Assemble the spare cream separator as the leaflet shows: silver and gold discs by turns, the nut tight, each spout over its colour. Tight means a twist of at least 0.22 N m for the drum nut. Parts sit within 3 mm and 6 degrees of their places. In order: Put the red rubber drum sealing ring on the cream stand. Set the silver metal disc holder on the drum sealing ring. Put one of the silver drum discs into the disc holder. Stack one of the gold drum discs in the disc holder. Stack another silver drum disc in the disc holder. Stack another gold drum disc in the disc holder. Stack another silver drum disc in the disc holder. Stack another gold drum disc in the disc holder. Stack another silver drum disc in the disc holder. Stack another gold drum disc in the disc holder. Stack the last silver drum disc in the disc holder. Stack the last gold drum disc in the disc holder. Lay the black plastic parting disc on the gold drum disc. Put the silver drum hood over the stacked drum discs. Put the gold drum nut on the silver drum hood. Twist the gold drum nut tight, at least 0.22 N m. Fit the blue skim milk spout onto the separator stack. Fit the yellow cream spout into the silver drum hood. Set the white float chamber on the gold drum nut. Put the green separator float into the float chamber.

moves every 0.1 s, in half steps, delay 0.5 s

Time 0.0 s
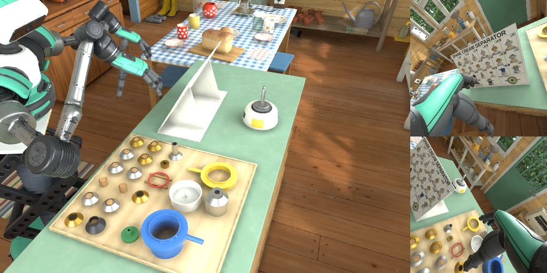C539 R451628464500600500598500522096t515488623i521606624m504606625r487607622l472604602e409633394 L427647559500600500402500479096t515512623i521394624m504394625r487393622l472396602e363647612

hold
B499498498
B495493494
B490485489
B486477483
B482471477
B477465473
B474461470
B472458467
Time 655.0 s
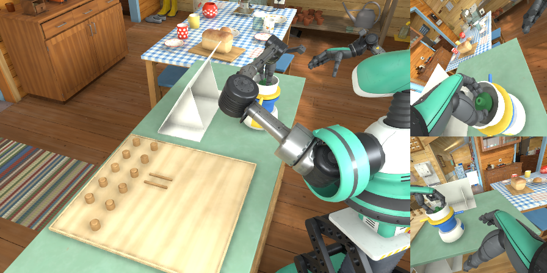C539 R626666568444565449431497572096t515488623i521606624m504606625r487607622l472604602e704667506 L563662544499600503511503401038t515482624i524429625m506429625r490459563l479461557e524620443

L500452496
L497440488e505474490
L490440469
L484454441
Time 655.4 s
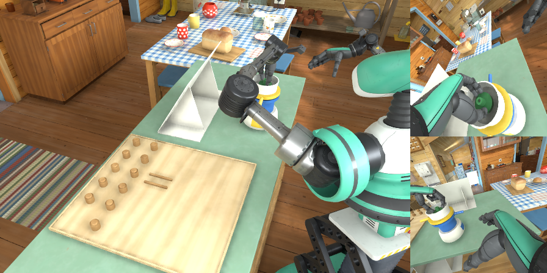C539 R626666568444565449431497572096t515488623i521606624m504606625r487607622l472604602e704667506 L563662544499600503511503401035t515478624i524429625m506429625r490459565l478461559e524620443

L477472419
L474478412
L476482413
L478482415e469506430
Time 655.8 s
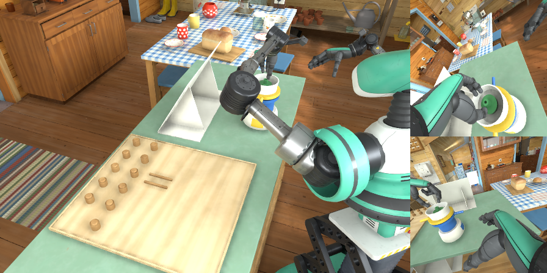C539 R626666568444565449431497572096t515488623i521606624m504606625r487607622l472604602e704667506 L562652542499600503511503401034t515478624i524429625m506429625r490459566l479461559e525617442

L481486427e476506437
L486488447
L492494470
L495498488
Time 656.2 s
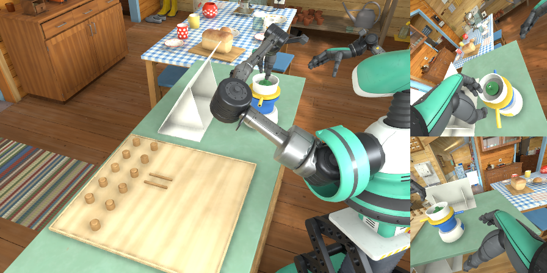C539 R626666568444565449431497572096t515488623i521606624m504606625r487607622l472604602e704667506 L558646526499600504511504401034t515478624i524429625m506429625r490459566l479461559e518616430

hold
hold
hold
hold
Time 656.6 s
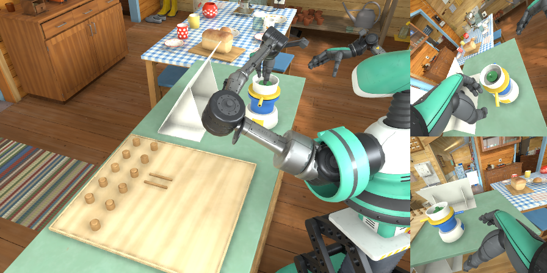C539 R626666568444565449431497572096t515488623i521606624m504606625r487607622l472604602e704667506 L554643513499600504511504401034t515478624i524429625m506429625r490459566l479461559e512618418

hold
hold
hold
hold
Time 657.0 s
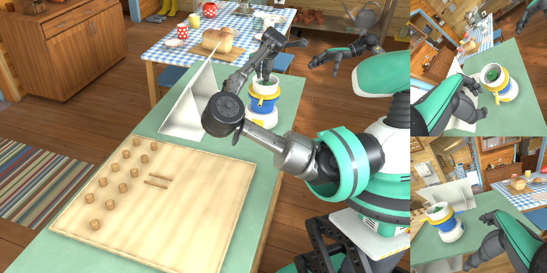C539 R626666568444565449431497572096t515488623i521606624m504606625r487607622l472604602e704667506 L554643512499600503511503401034t515478624i524429625m506429625r490459566l479461559e512618417

hold
hold
hold
hold
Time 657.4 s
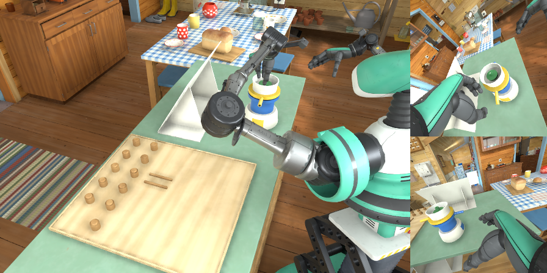C539 R626666568444565449431497572096t515488623i521606624m504606625r487607622l472604602e704667506 L554643512499600503511503401034t515478624i524429625m506429625r490459566l479461559e512618417

hold
hold
hold
hold
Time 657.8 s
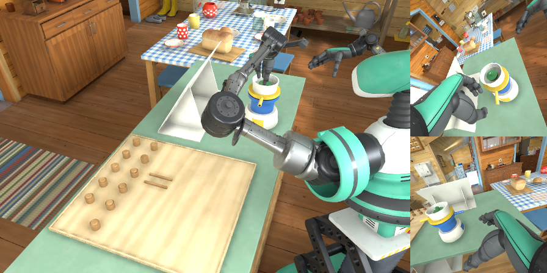C539 R626666568444565449431497572096t515488623i521606624m504606625r487607622l472604602e704667506 L554643512499600503511503401034t515478624i524429625m506429625r490459566l479461559e512618417

done
